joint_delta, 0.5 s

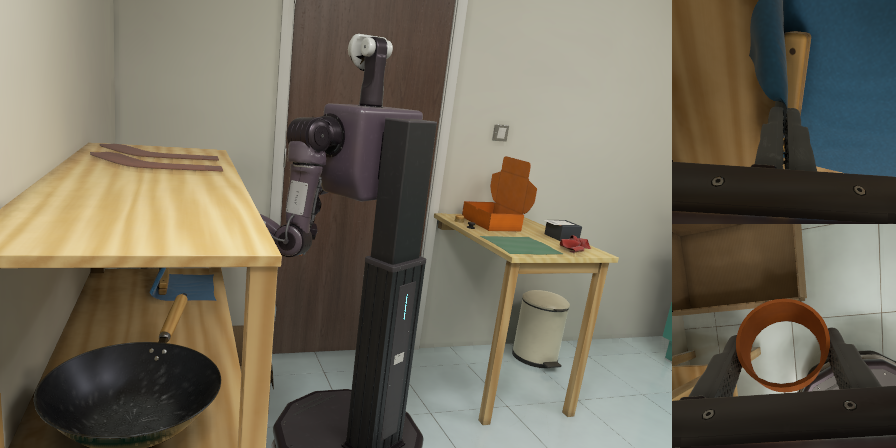R joints 49 30 -84 99 -64 -56 -6, 434 -72 781, 37 -3 -93, -49 -86 -16, 66. L joints -6 7 27 109 5 -93 -61, 407 470 852, 15 24 -96, -50 -82 -28, 2. Torso joints 766. Base. Camera -1060 1257 1409, 67 -70 -25, -70 -71 9

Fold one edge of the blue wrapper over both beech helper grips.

R501500500499500501499497 L386523401508556631577498 B500500500
